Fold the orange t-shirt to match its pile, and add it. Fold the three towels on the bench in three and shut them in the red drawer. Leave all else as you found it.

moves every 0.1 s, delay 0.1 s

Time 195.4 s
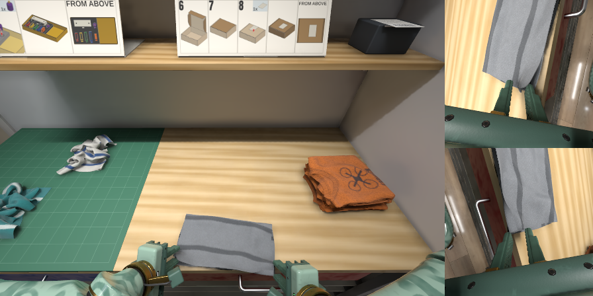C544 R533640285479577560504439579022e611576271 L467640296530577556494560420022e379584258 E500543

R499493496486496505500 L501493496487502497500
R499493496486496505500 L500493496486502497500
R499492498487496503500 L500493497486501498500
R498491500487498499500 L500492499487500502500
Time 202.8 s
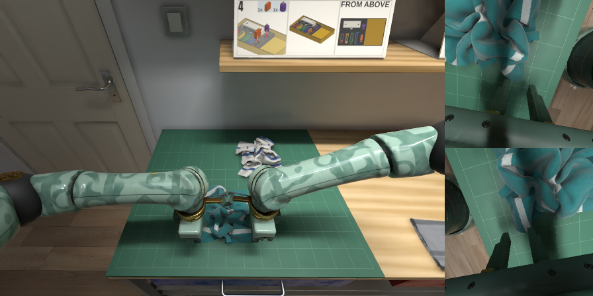C544 R521634306496600500502500600030e587546299 L482634307503600500498500400030e409571295 E500543

R500506499 L500506500500503500500
R500512498 L500513501500505500500
R500515498501500499500 L501516502500506500500
R500515498 L501515503500506499500
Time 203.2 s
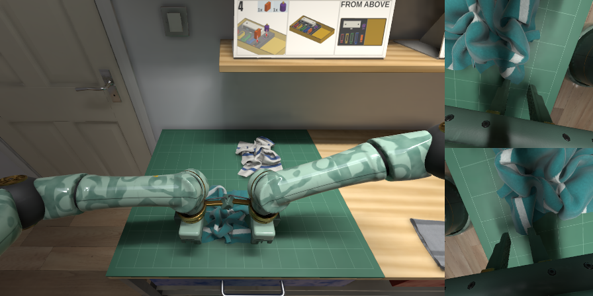C544 R521637306496600500502500600030e587548299 L482638307503600500493500400030e410572294 E500543

R499515498 L501514502500506499500
R500513498 L500513502500505500500
R500508499 L500509501500503500500
hold
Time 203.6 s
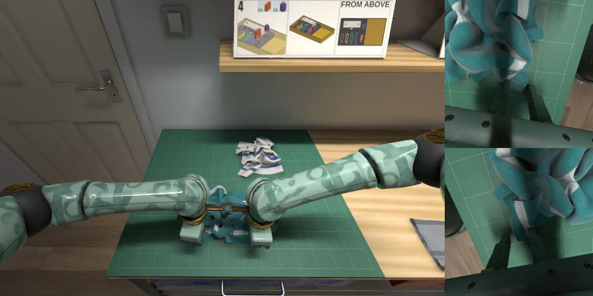C544 R520643305497600501502499600030e585552299 L482644308503600499485499401030e411576293 E500543

hold
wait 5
R500500500
R500501500 L500501500
R499502499 L500502499
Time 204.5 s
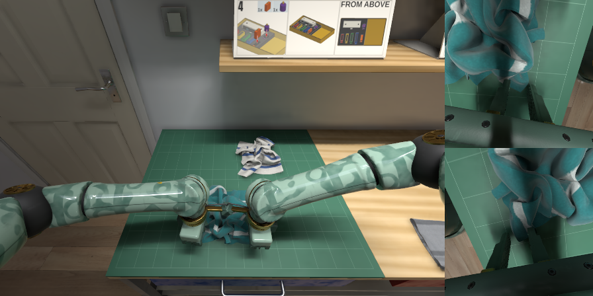C544 R520644305497600501502499600030e585553299 L482644308504600499484500401030e411577292 E500543

R499503499 L501503499
R500502500 L501503499
R500502500 L500502500
R500502500 L500502500
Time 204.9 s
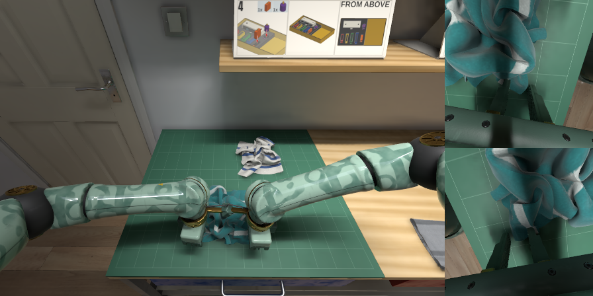C544 R520645305497600501502499600030e585554299 L483645308504600499484500401030e411577292 E500543

R500502499 L500503500
R500502499
hold
R500502499 L500502500
hold
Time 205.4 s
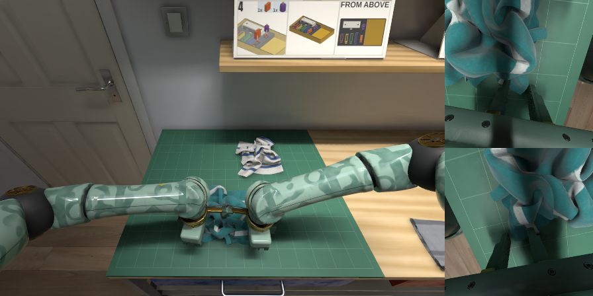C543 R520646305497600501502499600030e585554299 L483645309504600499485500401030e411577292 E500543

hold
R500502499499500500495 L500502500500501500495
hold
L500502499499500500495
R500502499499500500495
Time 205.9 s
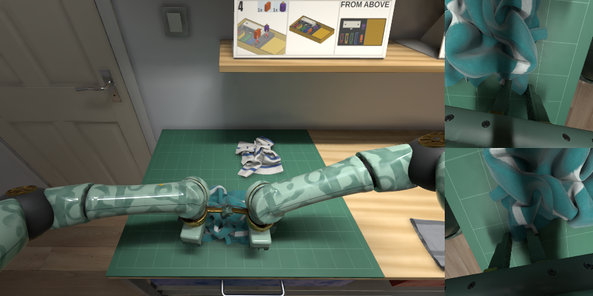C543 R520646305497600501502499600026e585554299 L483645309504600500484500401025e411577292 E500543

L500502498499500500495
R500502498499500500495
L500502498500500500495
R500502498499500500495
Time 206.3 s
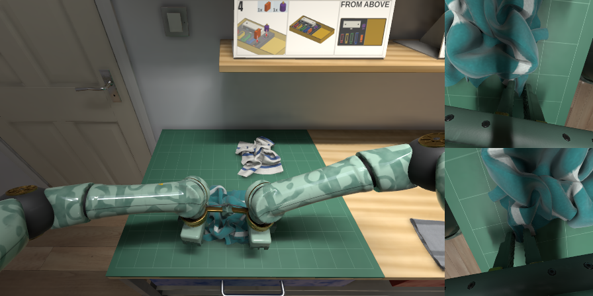C544 R520646306497600501502499600016e585554299 L483645309504600499484500401016e411577292 E500543

L499502498499500500497
R500502497500500500497
L500503498499500500497
R500502497499500500497
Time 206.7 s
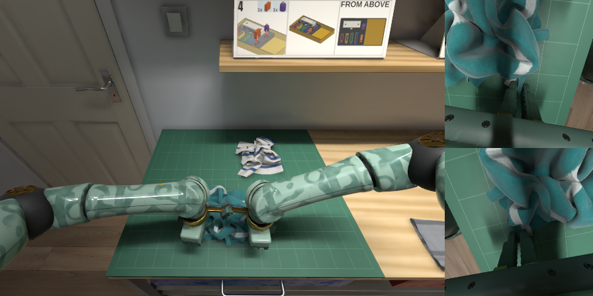C544 R520646306497600502502499600007e585554299 L483645309504600500484500401009e411577292 E500543

hold
hold
L499502497
R500502498499500500497
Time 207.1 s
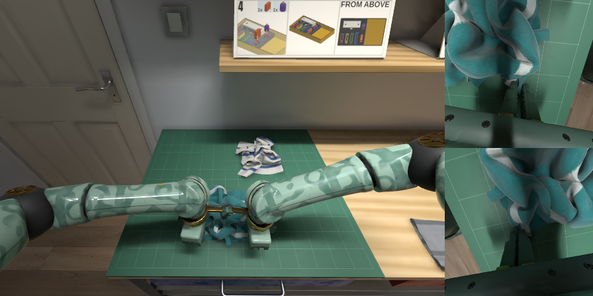C544 R520646306497600501502499600003e585554299 L483645309504600500484500401008e411577292 E500543

hold
L500503498
R500502497499500500504
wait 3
R500503498
L500502498
R500502498
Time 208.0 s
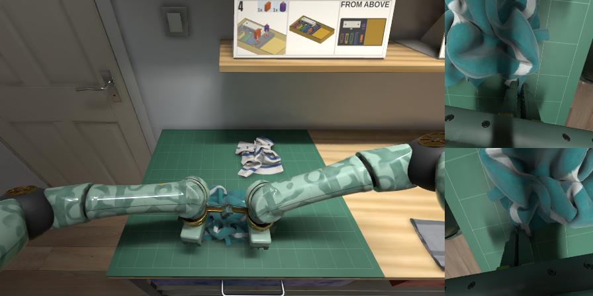C544 R520646306497600501502499600002e585554299 L483645309504600500484500401008e411577292 E500543

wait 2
R502495500 L498495499499497500500
R503486503 L496487499499494500500
R504474508501500500500 L494475502501492500497
R505467511502500500500 L493468504503491500504
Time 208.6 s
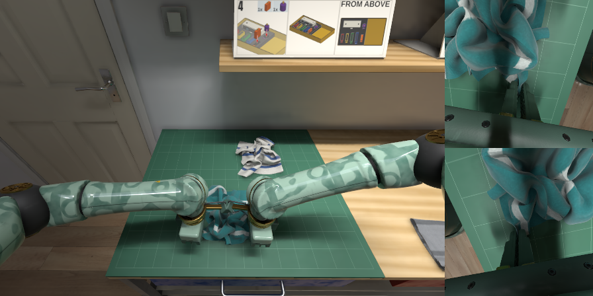C544 R521642306496600501502499600002e586552299 L481642309504600499490500401007e410576292 E500543

R505464512505500500500 L494465506505494500504
R505463512508500501500 L495463508508498499500
R505463511510499501500 L496463510510500499500
R505463510511499501500 L496463511510500499500
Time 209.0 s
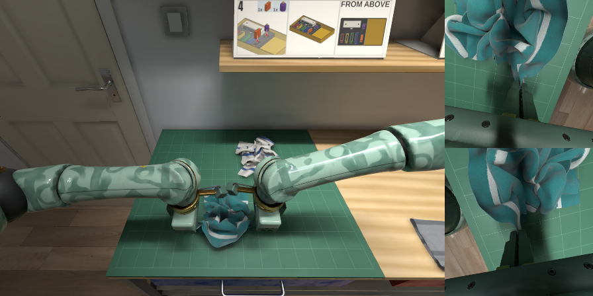C544 R523626312495599510502491600002e590542298 L479626312505599510497510401003e405567294 E500543

R504462509511500501500 L496462511510500499500
R504462510510500501500 L496462511510500499500
R504462510510500501500 L496462511511500499500
R504462510511500501500 L496462512511500499500
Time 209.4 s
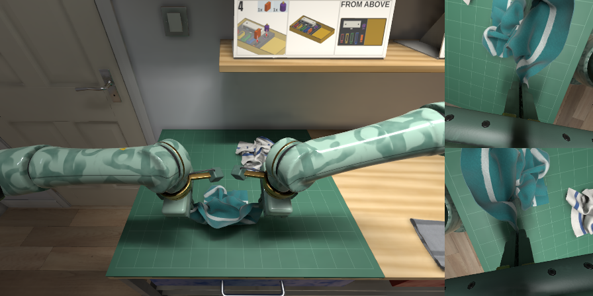C544 R525610316494597525502475597002e596532295 L477610317507597525497525403003e402558296 E500543

R503462510511499501500 L497462512510501498500
R503462510511499501500 L497462511510501498500
R503462511511499501500 L497462511511501499500e494484499
R503462511510499502500 L497462512511501499500
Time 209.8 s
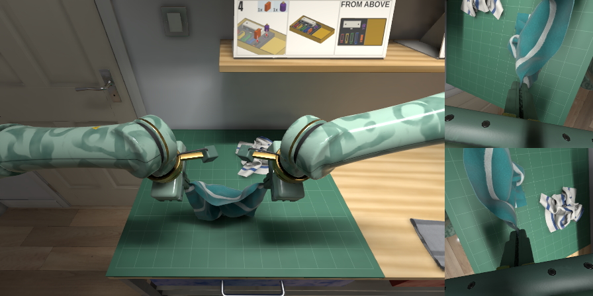C544 R527593320492591540501460591002e600523291 L476593322510591539497540408003e398548296 E500543

R503462511510499502500 L498462512511501498500
R503461512511499501500 L498461512511501498500
R503461512511499501500 L497462511511501498500
R502461511511499502500 L497462512511501498500
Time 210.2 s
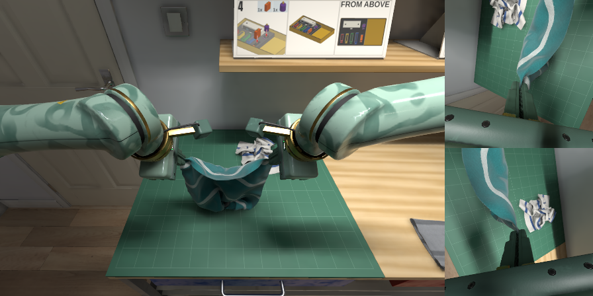C544 R528577325489584554501446584002e604516286 L475577327513584553497554416003e396541295 E500543

R503461511511499502500 L498461512511501498500
R503461511511499501500 L498461511511501498500
R503461511511499501500 L498460511511501498500
R502461511511499502500 L498461510511501499500
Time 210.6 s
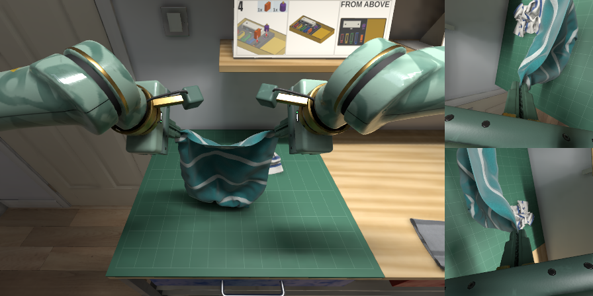C544 R529560330487574566501434575002e607511280 L474560332517574565498567425003e394535294 E500543

R502460510511499502500 L498461510511501499500
R502459509511499501500e503488489 L499460510511501499500
R502460509511500500500 L498460509510500499500
R502461509511500500500 L498460509510500500500
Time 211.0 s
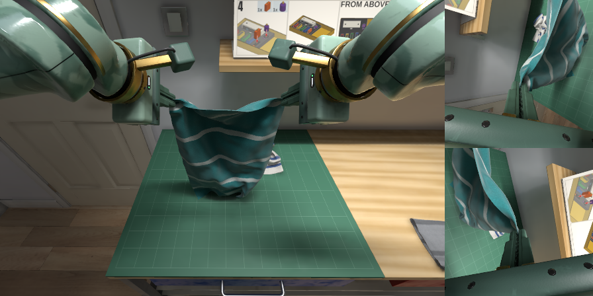C544 R530541335484561578501421562002e610505275 L473541336519561577498578438003e393527292 E500543

R502464507510500500500 L498464508510500500500e502493500
R502469506508500500500 L499469506509500500500
R501476504506500500500 L499476504506500500500
R501483502505500500500 L499483503504500500500
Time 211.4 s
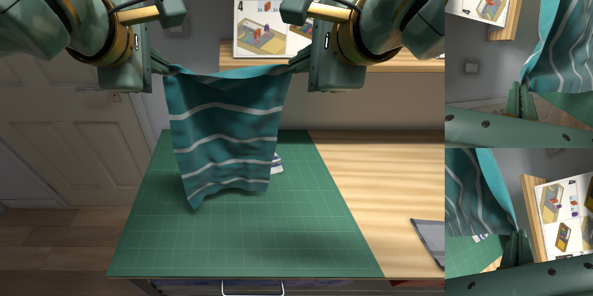C544 R531529338485552584501415553002e610503273 L472529339519552583498585447003e394525292 E500543

R501491501 L500491501503500500500
hold
hold
hold
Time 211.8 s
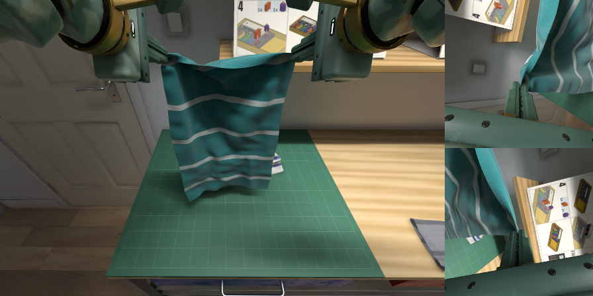C544 R531525338485550585501414550002e610502272 L472525340519550585498586450003e394523292 E500543

hold
hold
hold
hold
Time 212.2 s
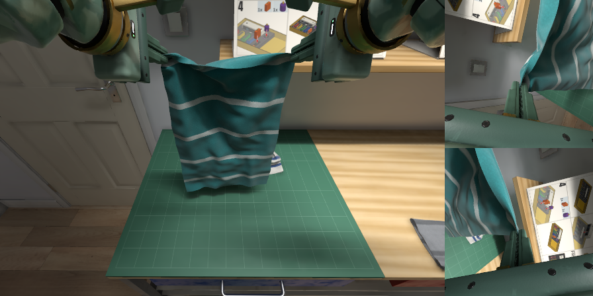C544 R531526338485550585501414550002e610502272 L472526340519550585498586450003e394523292 E500543

hold
hold
hold
hold
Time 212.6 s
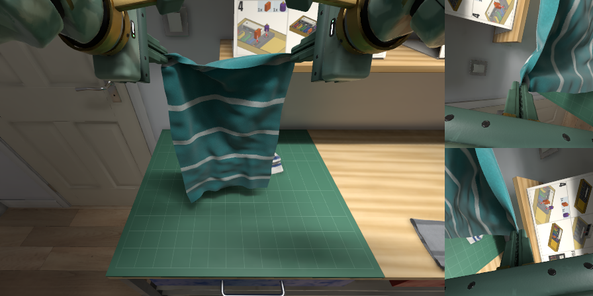C544 R531526338485550585501414550002e610502272 L472526340519550585498586449003e394523292 E500543

hold
hold
hold
hold
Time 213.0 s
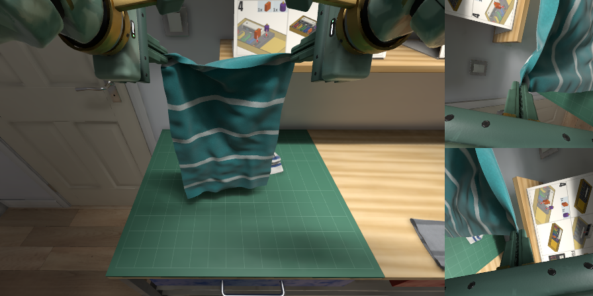C544 R531526338485550585501414550002e610502272 L472526340519550585498586449003e394523292 E500543

hold
hold
hold
hold
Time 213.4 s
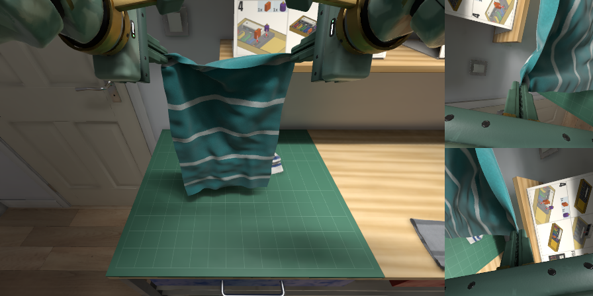C544 R531526338485550585501414550002e610502272 L472526340519550585498586449003e394523292 E500543

hold
hold
hold
hold
